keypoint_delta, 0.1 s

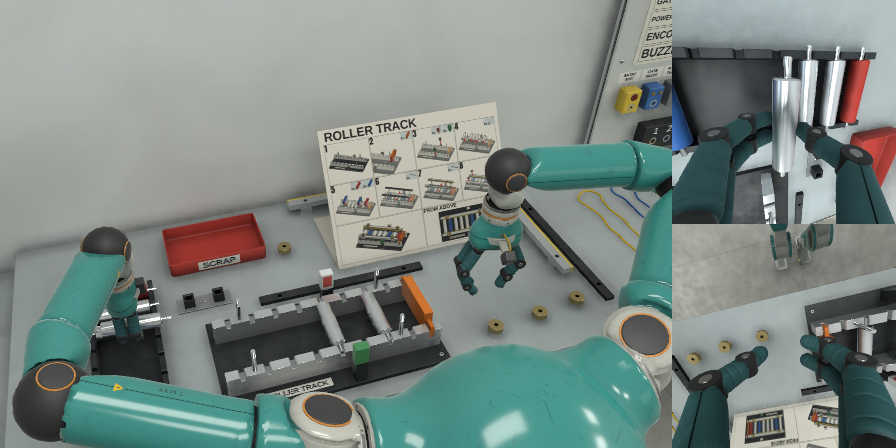R 269 830 889, -1 100 -1, -99 -1 -14, 35, tips 0 -26 145, 12 26 146, -12 26 146. L -369 917 868, -7 96 25, -24 -26 93, 22, tips 0 20 145, 12 -19 146, -12 -19 147. Base. Camera 1003, 0 62 78, 100 0 0

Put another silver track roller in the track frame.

R500500500t500499500i500499500m500499500 L544473501523503488505495515t500486495i500511496m500513495 B500500500
